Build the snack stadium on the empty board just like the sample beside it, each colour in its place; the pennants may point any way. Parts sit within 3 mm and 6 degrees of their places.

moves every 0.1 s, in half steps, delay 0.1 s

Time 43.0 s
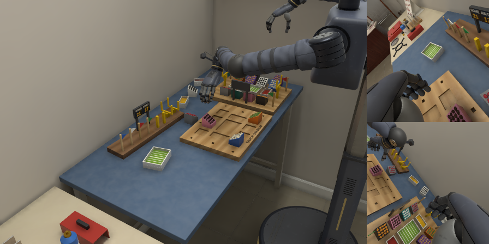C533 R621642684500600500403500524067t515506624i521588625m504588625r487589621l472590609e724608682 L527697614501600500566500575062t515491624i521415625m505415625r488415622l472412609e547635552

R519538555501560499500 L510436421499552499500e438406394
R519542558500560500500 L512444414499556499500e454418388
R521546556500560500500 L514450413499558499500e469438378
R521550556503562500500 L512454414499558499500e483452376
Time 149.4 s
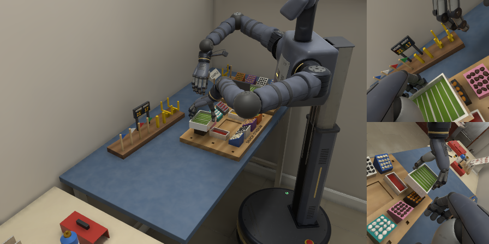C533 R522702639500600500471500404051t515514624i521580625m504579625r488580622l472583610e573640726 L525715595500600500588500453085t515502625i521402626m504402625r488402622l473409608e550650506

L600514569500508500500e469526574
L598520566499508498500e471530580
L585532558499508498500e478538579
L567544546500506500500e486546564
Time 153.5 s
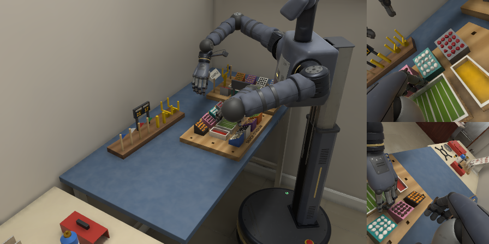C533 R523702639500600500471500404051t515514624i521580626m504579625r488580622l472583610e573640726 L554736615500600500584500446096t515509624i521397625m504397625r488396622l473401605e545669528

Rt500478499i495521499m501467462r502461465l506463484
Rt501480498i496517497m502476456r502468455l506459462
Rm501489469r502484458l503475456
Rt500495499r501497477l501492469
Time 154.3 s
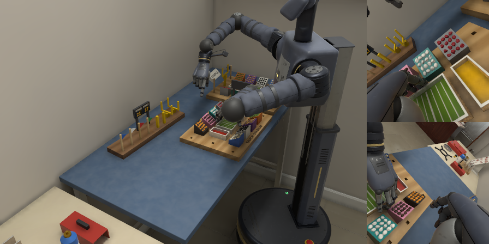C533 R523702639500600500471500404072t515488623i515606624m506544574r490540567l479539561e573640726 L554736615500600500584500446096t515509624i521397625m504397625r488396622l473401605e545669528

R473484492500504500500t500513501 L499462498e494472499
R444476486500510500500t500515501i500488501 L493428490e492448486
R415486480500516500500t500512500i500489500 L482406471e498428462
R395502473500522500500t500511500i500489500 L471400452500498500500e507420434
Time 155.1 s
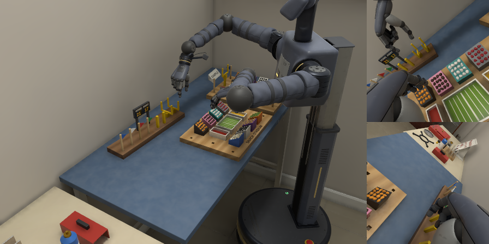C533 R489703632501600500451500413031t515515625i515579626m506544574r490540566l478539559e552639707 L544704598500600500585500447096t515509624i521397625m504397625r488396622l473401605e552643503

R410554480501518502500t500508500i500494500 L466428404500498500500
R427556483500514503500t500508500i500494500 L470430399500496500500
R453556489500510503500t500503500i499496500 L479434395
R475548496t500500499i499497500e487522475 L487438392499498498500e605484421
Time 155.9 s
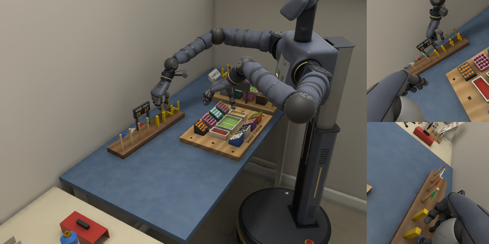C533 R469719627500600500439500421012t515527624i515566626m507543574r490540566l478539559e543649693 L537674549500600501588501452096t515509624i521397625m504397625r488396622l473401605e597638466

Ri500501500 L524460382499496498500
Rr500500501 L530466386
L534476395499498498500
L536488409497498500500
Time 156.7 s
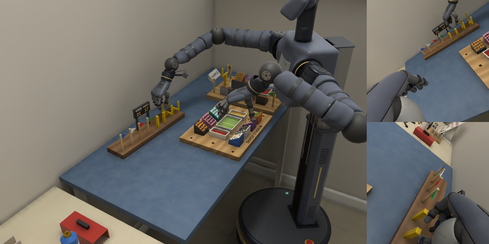C533 R469719627500600500439500421013t515527624i515566626m506543575r490540566l478539559e543649693 L548669513500600500589500455096t515509624i521397625m504397625r488396622l473401605e631650462

hold
hold
hold
R502502499
R502512499
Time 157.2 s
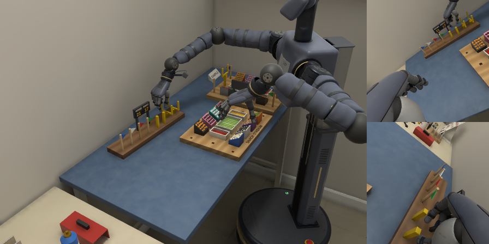C533 R469719627500600500439500421013t515527624i515566626m506543575r490540566l478539559e543649693 L548669513500600500590500456096t515509624i521397625m504397625r488396622l473401605e631650462

R502526499
R500530500
R500528500
R500522500
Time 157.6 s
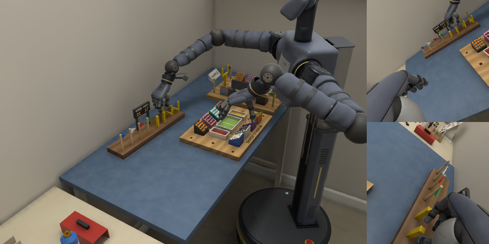C533 R469725627500600500439500421013t515527624i515566626m506543575r490540566l478539559e543653692 L548669513500600500590500456096t515509624i521397625m504397625r488396622l473401605e631650462

R502516499
R502510499
hold
hold
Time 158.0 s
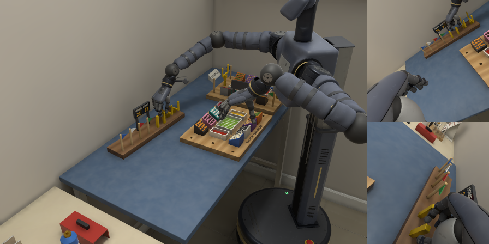C533 R469728627500600500439500421013t515527624i515566626m506543575r490540566l478539559e542654692 L548669513500600500590500456096t515509624i521397625m504397625r488396622l473401605e631650462

Rt500505500i500495500
Ri500494500
Rt500505500i500494500
Rt500505500i501493500
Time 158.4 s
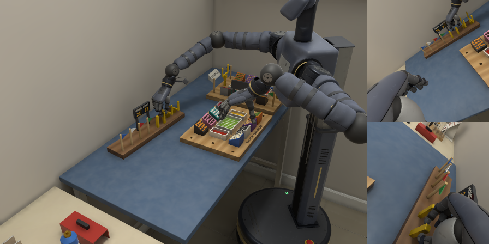C533 R469728627500600500439500421005t515532624i515561626m506543575r490540566l478539559e542654692 L548669513500600500590500456096t515509624i521397625m504397625r488396622l473401605e631650462

Rt500504500i501494500
Rt500504500i501493500
Rt500503499i500496498r500500499
Rt500508497i501491496m500500498r500501498l501500499
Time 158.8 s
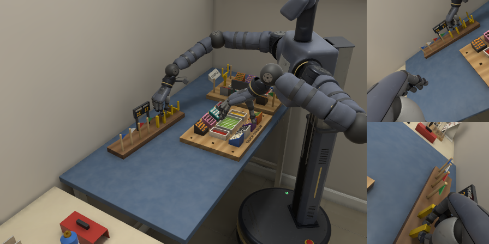C533 R469728627500600500439500421002t515533625i516557626m506543575r490540566l478539559e542654692 L548669513500600500590500456096t515509624i521397625m504397625r488396622l473401605e631650462

Rt501514495i502487494m500500497r500500497l501500497
Rt502515495i503486495m500500497r500500497
Rm500500497r500500497
Rm500500497r500500497l501501498
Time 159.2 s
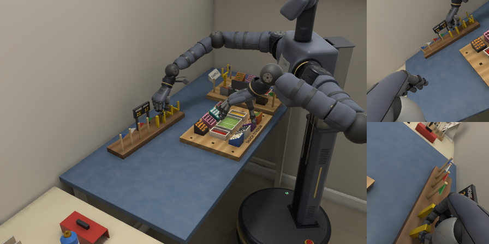C533 R469728627500600500439500421000t515535624i517556626m506544571r490540562l479539556e542654692 L548669513500600500590500456096t515509624i521397625m504397625r488396622l473401605e631650462

Rm500500497r500500497l501501498
Rm500500497r500500497l500501498
hold
Rm500500497r500501497l500500498
hold
R500496500m500500497l500501498
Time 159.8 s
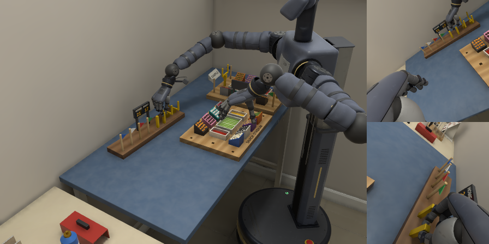C533 R469728627500600500439500421000t516535624i518556626m506544567r490540559l479540553e542654692 L548669513500600500590500456096t515509624i521397625m504397625r488396622l473401605e631650462

R500476500
R502452499m500501498r499501499l500501499
R510436493e503456508 Le498500501
R523430484502498499500
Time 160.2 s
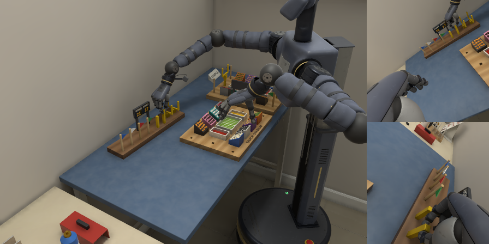C533 R469721626500600500439500421001t515535624i518556626m506544564r490541557l478541552e543648693 L548669513500600500590500456096t515509624i521397625m504397625r488396622l473401605e631650462

R546430465m500501499r500501499l500500499
R567436445500498500500
R584450431500496500500
R593464427500496500500e506444491
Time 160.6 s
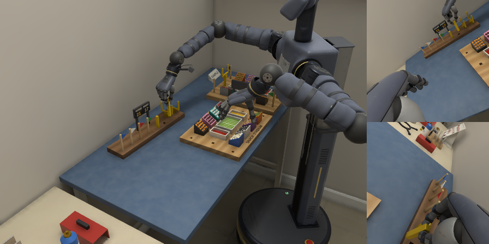C533 R483705615500600500441500419001t515535624i518556626m506545563r490542556l478542551e545636695 L548669513500600500590500456096t515509624i521397625m504397625r488396622l473401605e631650462

R596478425500496500500t503514495r500501500e502444479
R595488423499496498500e497452468
R597500422
R598510424499496498500
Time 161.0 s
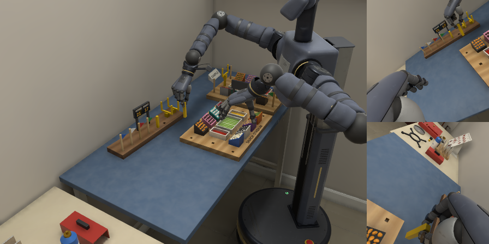C533 R504702598500600500443500418001t516535624i518557626m506545563r490543556l478542551e545625688 L548669513500600500590500456096t515509624i521397625m504397625r488396622l473401605e631650462

R596522425
R588532428499498498500
R577544439499498498500
R561554452
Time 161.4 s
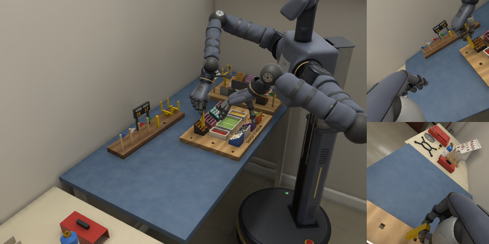C533 R522708584500600500445500416001t516535624i518557626m506545563r490543556l478542551e540628677 L548669513500600500590500456096t515509624i521397625m504397625r488396622l473401605e631650462

R540556469500498500500e481544462
R521552485
R507530495
R502510499
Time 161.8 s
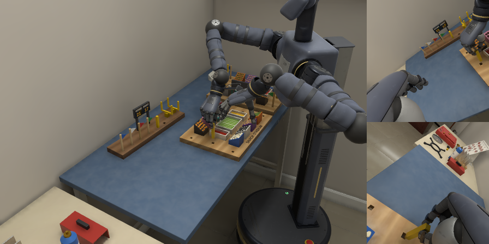C533 R530719578500600500446500416001t516535624i518557626m506545563r490543556l478542551e537636672 L548669513500600500590500456096t515509624i521397625m504397625r488396622l473401605e631650462

hold
hold
R501504502497506502500t504513496
R501510502495510506500
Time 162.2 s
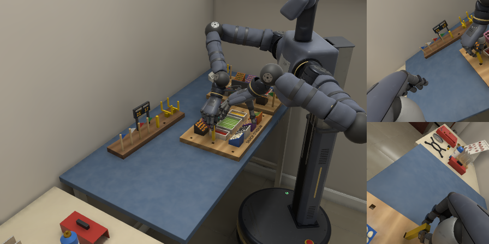C533 R530720578499600499445499417001t516535624i518557626m506545563r490543556l478542551e537638672 L548669513500600500590500456096t515509624i521397625m504397625r488396622l473401605e631650462

R502512503496512508500
R501512502496512508500
hold
hold
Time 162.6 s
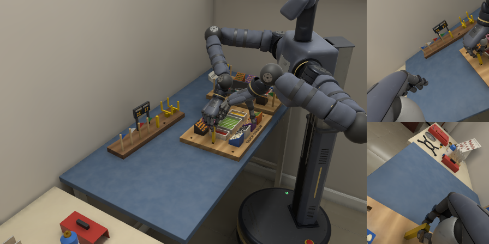C533 R530722578494600496439494421001t518535624i518557626m506545563r490543556l478542551e536644673 L548669513500600500590500456096t515509624i521397625m504397625r488396622l473401605e631650462

Rt501513496
hold
hold
R501500502498496501500
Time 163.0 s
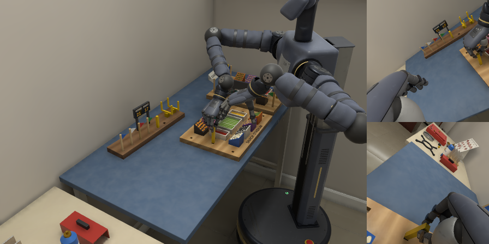C533 R530722578494600496439494421001t518535624i518557626m506545563r490543556l478542551e536644673 L548669513500600500590500456096t515509624i521397625m504397625r488396622l473401605e631650462

R501500502500490503500
R500500503501488502500
R498498501501488502500
R498498501500490500500
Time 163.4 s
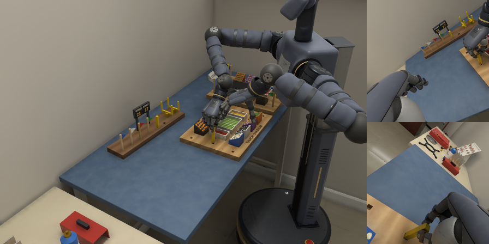C533 R530722579493600496445493417001t518535624i518557626m506545563r490543556l478542551e537643674 L548669513500600500590500456096t515509624i521397625m504397625r488396622l473401605e631650462

R500498500500490500500
hold
hold
Rt500513496i501485494
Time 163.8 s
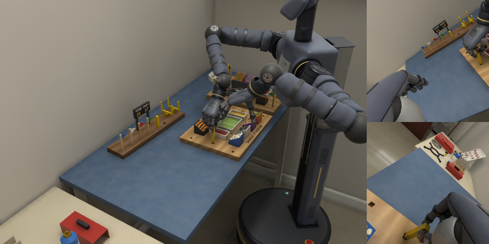C533 R529722579493600496449493414001t518535624i518557626m506545563r490543556l478542551e537641675 L548669513500600500590500456096t515509624i521397625m504397625r488396622l473401605e631650462

R500500500
hold
hold
R500502500
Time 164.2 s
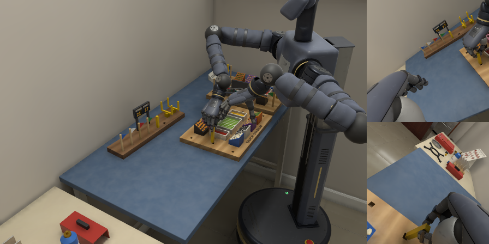C533 R529722579493600496449493414001t517535624i516556626m506545563r490543556l478542551e537641675 L548669513500600500590500456096t515509624i521397625m504397625r488396622l473401605e631650462

R502504499501498502500
R502506499
R500506500e499498496
R500508500
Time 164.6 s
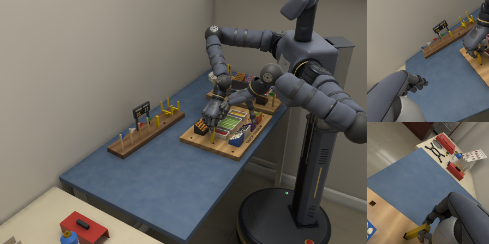C533 R529723578492600496450493414001t517535624i516556626m506545563r490543556l478542551e537642674 L548669513500600500590500456096t515509624i521397625m504397625r488396622l473401605e631650462

R500508500
R501512502
R500518503
R498500501
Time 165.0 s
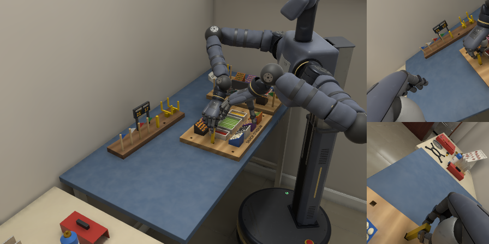C533 R530725578492600496450493414001t517534624i516556625m506545563r490543556l478542551e536643674 L548669513500600500590500456096t515509624i521397625m504397625r488396622l473401605e631650462

hold
hold
hold
Rt500514496i502486495
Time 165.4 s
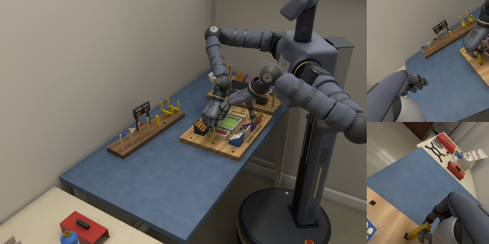C533 R530724578493600496450493414002t517534624i516556625m506545563r490543556l478542551e536642674 L548669513500600500590500456096t515509624i521397625m504397625r488396622l473401605e631650462

hold
R498498501
R500492503
R501490502
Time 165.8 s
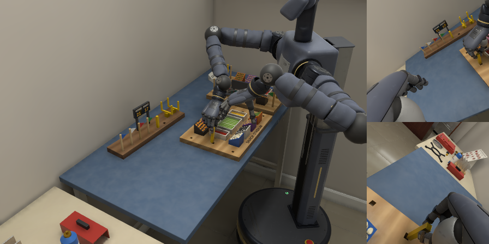C533 R529723579493600496450493414001t516534624i516556626m506545563r490543556l478542551e537642674 L548669513500600500590500456096t515509624i521397625m504397625r488396622l473401605e631650462

hold
R500498500
hold
hold
R500500500498502497500
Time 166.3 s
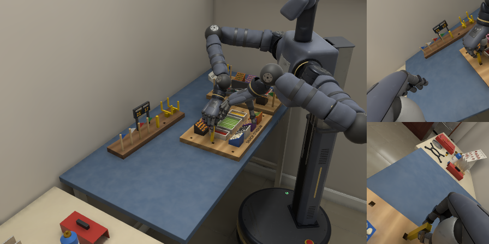C533 R529722579493600496450493414001t516534625i516556626m506545563r490543556l478542551e537641674 L548669513500600500590500456096t515509624i521397625m504397625r488396622l473401605e631650462

R501502502497504495500
R501502502495504493500
R501502502495504493500
R500502500497502495500
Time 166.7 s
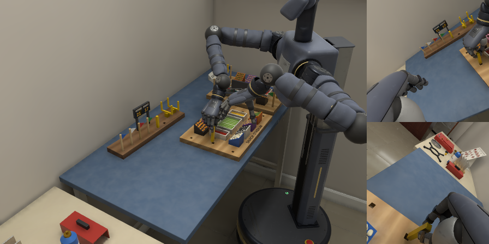C533 R530723579496600494448493415001t516534625i516556626m506545563r490543556l478542551e537643676 L548669513500600500590500456096t515509624i521397625m504397625r488396622l473401605e631650462

R500500500
hold
Rt500514495
hold
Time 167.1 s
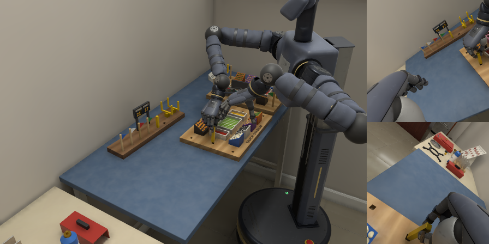C533 R530723578498600493447493415001t516534624i516556626m506545563r490543556l478542551e537643676 L548669513500600500590500456096t515509624i521397625m504397625r488396622l473401605e631650462

hold
R500502500
R501504502
R501506502
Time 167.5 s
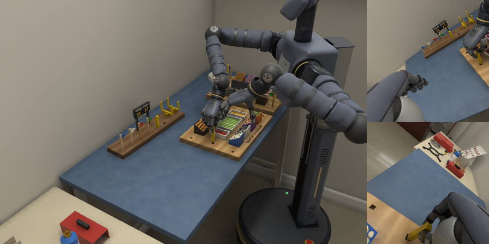C533 R530723579498600493447493415001t515535624i516556626m506545563r490543556l478542551e537643676 L548669513500600500590500456096t515509624i521397625m504397625r488396622l473401605e631650462

R500506500
R500508500
R502510499
R500512500
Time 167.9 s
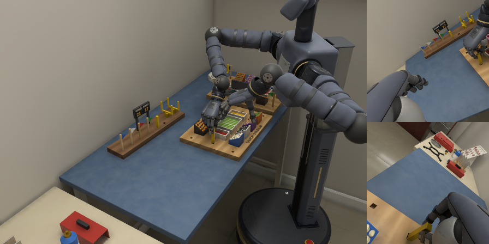C533 R530725578498600492447492415001t515535624i516556626m506545563r490543556l478542551e537645676 L548669513500600500590500456096t515509624i521397625m504397625r488396622l473401605e631650462

R501514502
R500500500500500500500
hold
R498502501
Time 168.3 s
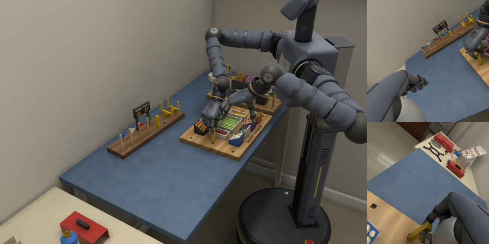C533 R530725578498600492447492415001t515535624i516557626m506545563r490543556l478542551e537645676 L548669513500600500590500456096t515509624i521397625m504397625r488396622l473401605e631650462

hold
hold
hold
R501500502502500499500
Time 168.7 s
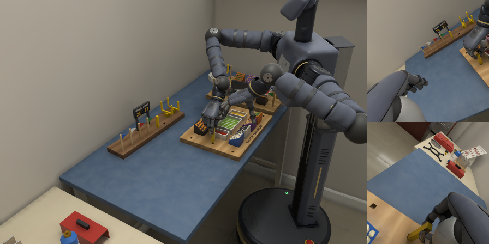C533 R530725578498600492447492415001t515535624i516557626m506545563r490543556l478542551e537645676 L548669513500600500590500456096t515509624i521397625m504397625r488396622l473401605e631650462

R501496502
R500492500
hold
hold
